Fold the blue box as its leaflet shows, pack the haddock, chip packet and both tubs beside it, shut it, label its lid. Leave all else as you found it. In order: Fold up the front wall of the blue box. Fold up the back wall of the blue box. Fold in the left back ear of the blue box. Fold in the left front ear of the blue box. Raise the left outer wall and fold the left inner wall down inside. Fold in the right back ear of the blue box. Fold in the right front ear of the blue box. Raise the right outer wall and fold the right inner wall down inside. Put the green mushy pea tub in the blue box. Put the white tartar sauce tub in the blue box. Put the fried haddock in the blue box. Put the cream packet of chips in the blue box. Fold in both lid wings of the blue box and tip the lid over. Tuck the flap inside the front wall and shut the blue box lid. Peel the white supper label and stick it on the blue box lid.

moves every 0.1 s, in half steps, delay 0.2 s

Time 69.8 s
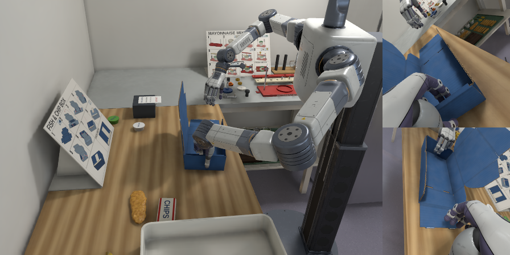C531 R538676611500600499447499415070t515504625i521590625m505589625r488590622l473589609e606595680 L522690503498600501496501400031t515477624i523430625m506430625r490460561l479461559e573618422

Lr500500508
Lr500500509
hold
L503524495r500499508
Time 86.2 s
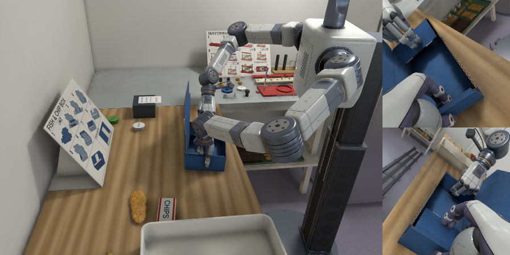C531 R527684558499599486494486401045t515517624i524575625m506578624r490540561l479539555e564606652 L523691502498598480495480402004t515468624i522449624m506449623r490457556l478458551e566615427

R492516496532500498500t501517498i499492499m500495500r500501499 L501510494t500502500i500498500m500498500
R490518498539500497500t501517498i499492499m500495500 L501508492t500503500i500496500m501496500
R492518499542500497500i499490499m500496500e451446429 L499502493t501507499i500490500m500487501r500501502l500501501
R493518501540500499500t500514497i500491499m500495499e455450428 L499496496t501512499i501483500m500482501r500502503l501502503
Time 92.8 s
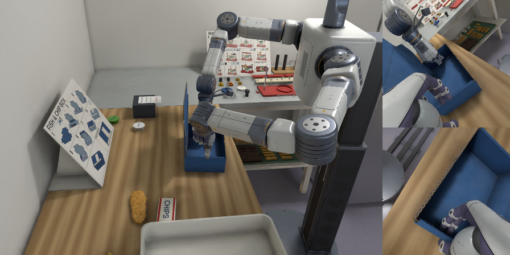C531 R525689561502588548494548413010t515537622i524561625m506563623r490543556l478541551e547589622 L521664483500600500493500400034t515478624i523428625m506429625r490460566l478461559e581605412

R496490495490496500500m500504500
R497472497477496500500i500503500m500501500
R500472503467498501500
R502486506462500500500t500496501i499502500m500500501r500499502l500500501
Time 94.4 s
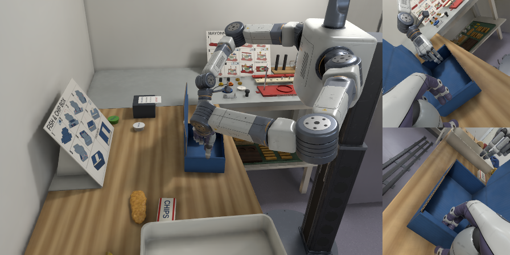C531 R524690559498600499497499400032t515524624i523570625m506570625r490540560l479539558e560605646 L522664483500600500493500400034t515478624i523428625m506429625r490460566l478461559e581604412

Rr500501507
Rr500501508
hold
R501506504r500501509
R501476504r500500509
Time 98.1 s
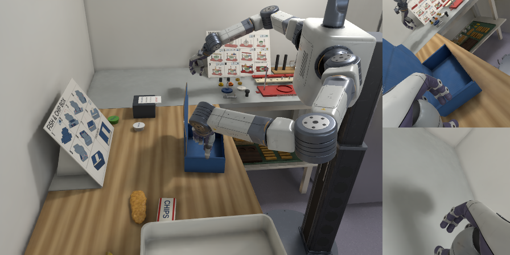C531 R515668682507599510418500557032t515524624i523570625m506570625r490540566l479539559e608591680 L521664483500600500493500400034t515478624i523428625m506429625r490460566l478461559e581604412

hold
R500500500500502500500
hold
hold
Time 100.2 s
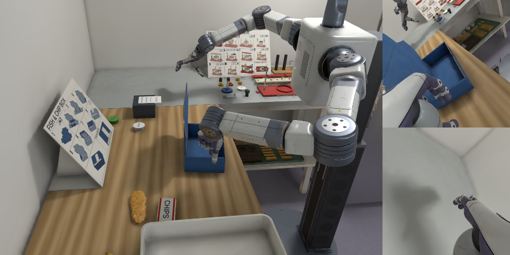C531 R499668670506599510412501548096t515463606i521630607m504630608r488630605l469625584e592591678 L529664473500600500504500400034t515478624i523428625m506429625r490460566l478461559e596604409

B500487570
B500487575
B499485581
B497485584
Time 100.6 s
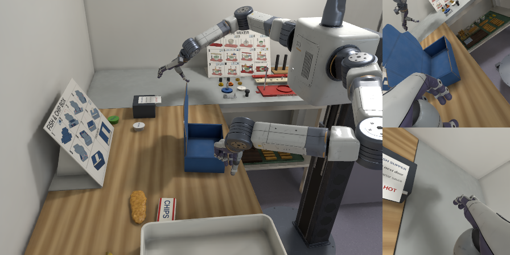C531 R477668645504599511405501530096t515463606i521630607m504630608r488630605l469625584e566591670 L544664457500600500524500403034t515478624i523428625m506429625r490460566l478461559e622604407

B496485585
L501498502 B496485585
B496485584
B494486582
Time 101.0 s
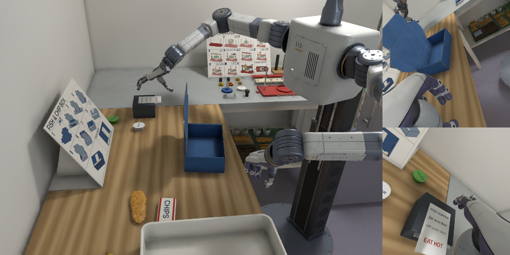C531 R458668608501599512400501506096t515463606i521630607m504630608r488630605l469625584e538591655 L568664442500600500546500411034t515478624i523428625m506429625r490460566l478461559e656604413

B493488579
B494489573
B494490568
B494492560
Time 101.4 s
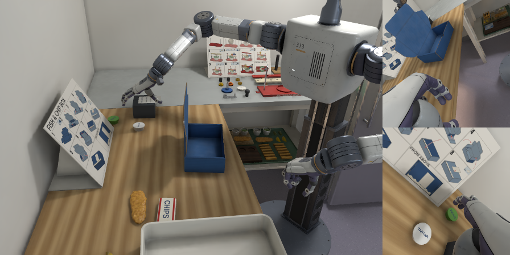C531 R450668571499599512401501483096t515463606i521630607m504630608r488630605l469625584e518591635 L595664434500600500565500424034t515478624i523428625m506429625r490460566l478461559e687604425

B495493552
B495494543
B496496534
B497497524
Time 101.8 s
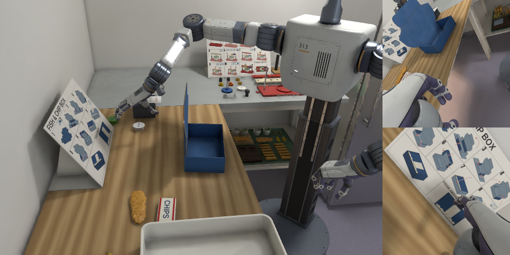C531 R450668545497599512405501468096t515463606i521630607m504630608r488630605l469625584e507591618 L614664432500600500576500435034t515478624i523428625m506429625r490460566l478461559e707604438

B499499513
hold
hold
hold
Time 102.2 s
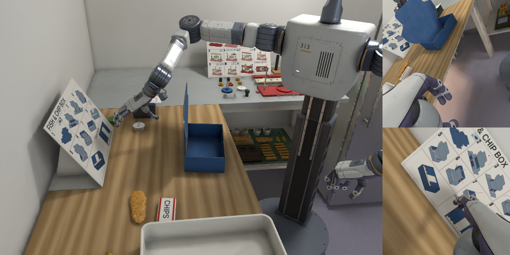C531 R451668537496599512407500464096t515463606i521630607m504630608r488630605l469625584e505591613 L621664432500600500579500439034t515478624i523428625m506429625r490460566l478461559e713604442

hold
hold
hold
hold
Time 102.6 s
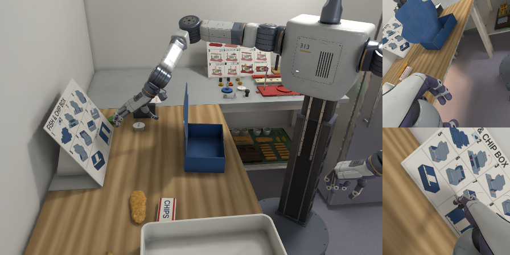C531 R451668537496599511407500464096t515463606i521630607m504630608r488630605l469625584e505591613 L620664432500600500579500439034t515478624i523428625m506429625r490460566l478461559e713604442

R497458505t500504503i500495504m500496504r500495504l501496505
R488422514500502500500t500511509i500488510m500488510r500488510l502490511
R470420542500506500500t500512509r500488510l502489511
R451454570500510500500t500509507i500488509m500488509r500488509l501489510
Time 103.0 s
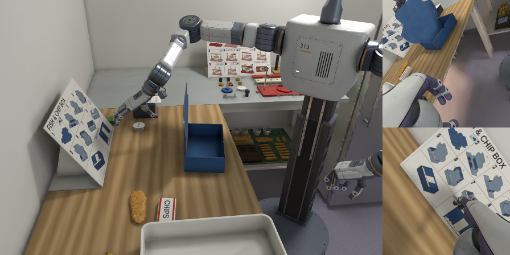C531 R450661538496599511407500464096t515467610i521625611m504626612r488625609l470621589e506590616 L620664432500600500579500439034t515478624i523428625m506429625r490460566l478461559e713604442

R438482589500512500500t500506504i500487508m500488508r500488508l501489509
R433498592501512502500t500504503i500487508m500488507r500487506l501490507
R432502594503512500500t500504502i500487505m500487504r500487504l501490506
R432500594503512500500t500505503i500488503m500487502r500488501l500491505
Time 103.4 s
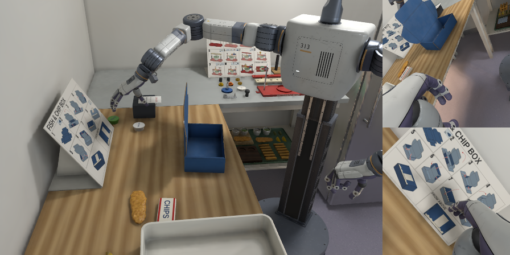C531 R439655553497599512404500471096t515478618i521609622m504610624r488609620l472606601e509590623 L620664432500600500579500439034t515478624i523428625m506429625r490460566l478461559e713604442

R432498594500512500500t500508504i500491501m500494500r500494500
R434500594501514502500t500508504i500495500m500495500r500495500
R433502595501514502500t500512504m500496500
R433504592501512502500t500512502i500499500
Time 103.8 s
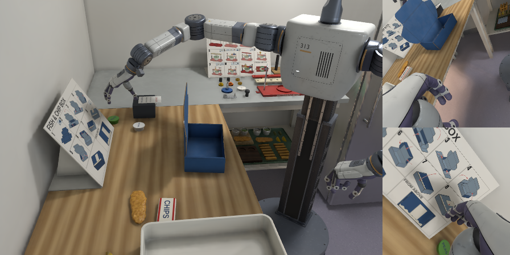C531 R426655571498599513402501479096t515486622i521596625m504599625r488598621l472597606e511591626 L621664432500600500579500439034t515478624i523428625m506429625r490460566l478461559e713604442

R435516588501512502500t500502500i500498500m500499500
R443536579501510502500t500512502i500492501m500496500
R460568555501508502500t500504501i500498501m500499500e483504470
R478594530t500503500i500502500m500501500e480508462
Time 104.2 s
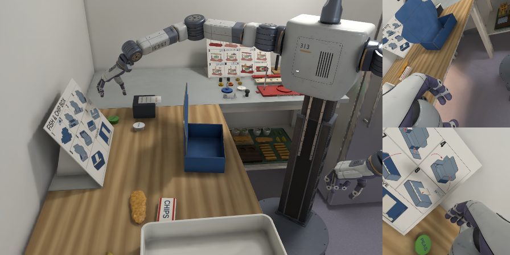C531 R414658589499599514401501487083t515496624i521593625m504595625r488596622l472597606e510592624 L621664432500600500579500439034t515478624i523428625m506429625r490460566l478461559e713604442

R492612509m500502500e477516452
R498608501
R500572497i500501500
R502532499
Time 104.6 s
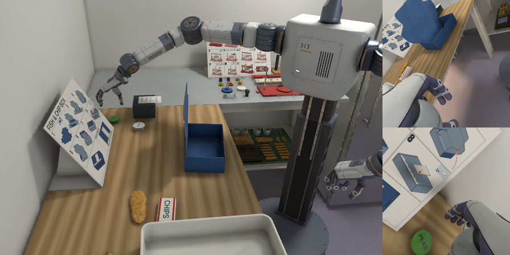C531 R411678593499599514401500489081t515499625i521595625m504595625r488596622l472597606e506595616 L620664432500600500579500439034t515478624i523428625m506429625r490460566l478461559e713604442

hold
hold
hold
hold
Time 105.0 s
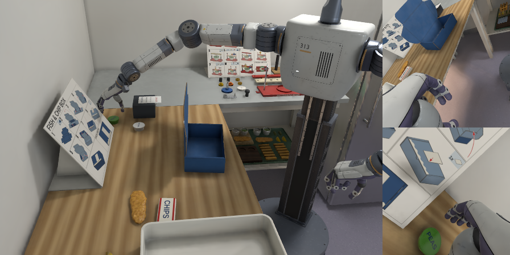C531 R411682593498599514401500489082t515499624i521595625m504595625r488596622l472597606e505596614 L621664432500600500579500439034t515478624i523428625m506429625r490460566l478461559e713604442

R499522498
R500544500
R500556500
R498550501
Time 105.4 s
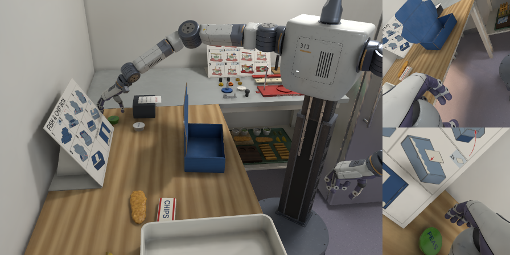C531 R411686592499599514401500489082t515499624i521595625m504595625r488596622l472597606e505598612 L621664432500600500579500439034t515478624i523428625m506429625r490460566l478461559e713604442

R498542501
R500536500
R500522500
hold
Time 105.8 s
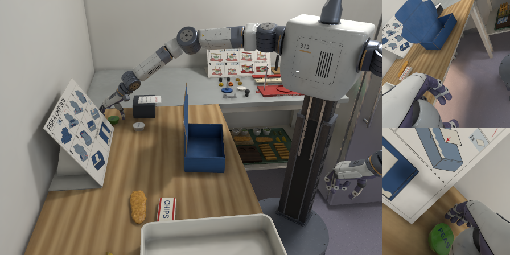C531 R411695593499599514401500489082t515499624i521595625m504595625r488596622l472597606e504603607 L620664432500600500579500439034t515478624i523428625m506429625r490460566l478461559e713604442

R500500500
hold
hold
Rt500505500i500495500m500495500r500495500l500498501
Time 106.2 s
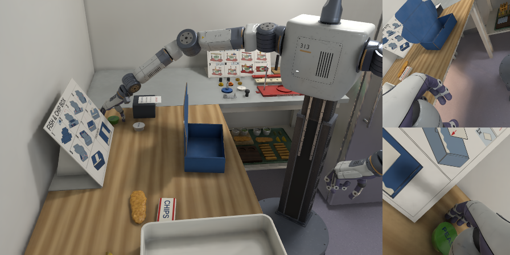C531 R411696593499599514401500489082t515499624i521595625m504595625r488596622l472597606e504604606 L620664432500600500579500439034t515478624i523428625m506429625r490460566l478461559e713604442

hold
Rm500495500r500495500l500498501
Rt500504500i500495500m500495500r500495500l500496501
Rt500504500i500495500m500495500r500495500l500496502
Rt500504500i500495500m500495500r500495500l500496501
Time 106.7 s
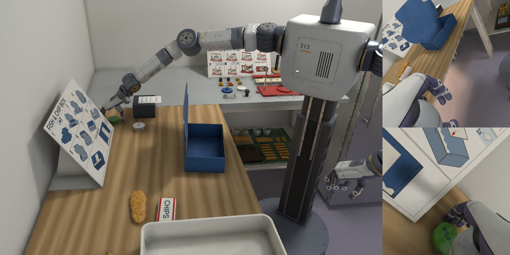C531 R411696593498599514401500489072t515503624i521591625m504590625r488591622l472595607e504604606 L620664432500600500579500439034t515478624i523428625m506429625r490460566l478461559e713604442

Rt500504500i500495500m500495500r500495500l500491501
Rt500504500i500495500m500495500r500495500l501493501
Rt500504500i500495500m500495500r500495500l500494500
Rt500504500i500495500m500495500r500495500l500495500
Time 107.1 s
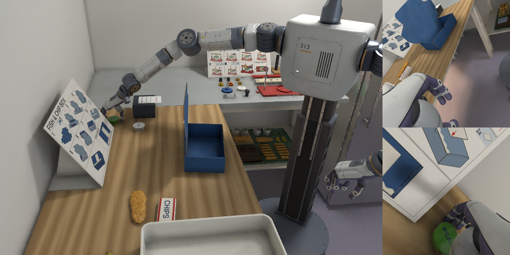C531 R411696593498599514401500489061t515508624i521585625m504584625r488584622l472586609e504604606 L620664432500600500579500439034t515478624i523428625m506429625r490460566l478461559e713604442

Rt500504500i500495500m500495500r500495500l500495500
Rt500504500i500495500m500495500r500495500l500495500
Rt500504500i500495500m500495500r500495500l500495500
Rt499500500i500495500m500498500r500495500l500495500
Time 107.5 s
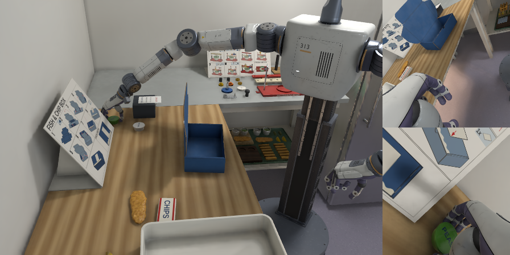C531 R411696593498599514401500489051t515513624i521579625m504577625r488578622l472579609e504604606 L621664432500600500579500439034t515478624i523428625m506429625r490460566l478461559e713604442

Ri500495500m500500499r500495500l500495500
Ri500495500r500495500l500495500
Rt500501500i500499500m500499500l500498500
Rt501507499i500498499m500498500
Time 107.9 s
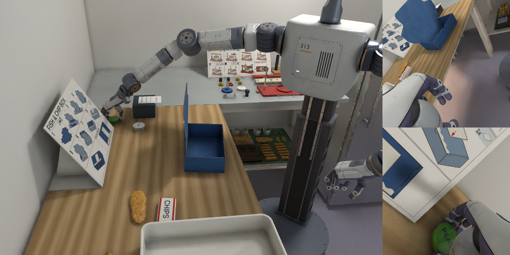C531 R411695593498599514401500489048t515512625i521575626m504576625r488572622l472573609e504604606 L621664432500600500579500439034t515478624i523428625m506429625r490460566l478461559e713604442

Rt501511499i500496499m500497500
Rt501513498i500494499m500496499
R500496500t500511499
R500488500t500512499i500492499m500494499r500499500l500499500
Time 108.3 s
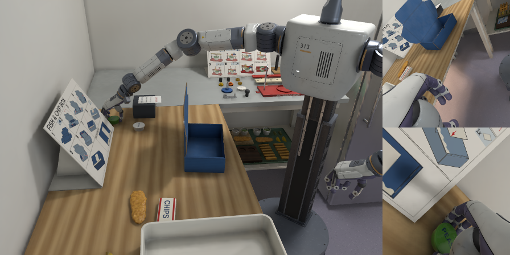C531 R411696593498599514401500489046t515515624i521575625m504576625r488570622l472572609e504604606 L621664432500600500579500439034t515478624i523428625m506429625r490460566l478461559e713604442

R500472500t500511499
R500458500
R500460500
R500476500
